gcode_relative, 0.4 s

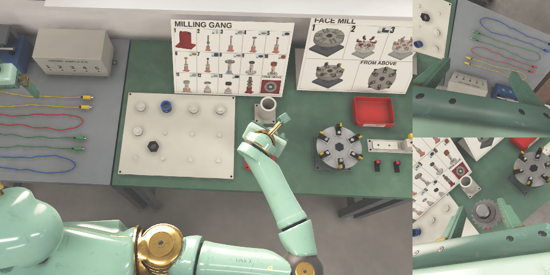R 387 -548 282, 51 -35 -78, -57 -82 -1, 59. L 481 156 415, 0 0 -100, 0 100 0, 110. Base. Camera 11 -350 1301, 34 0 -94, -5 -100 -1

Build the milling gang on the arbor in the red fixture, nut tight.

T1 G91 G1 X11.5 Y66.7 Z19.8 A0.7 B5.2 C8.5 S58.5
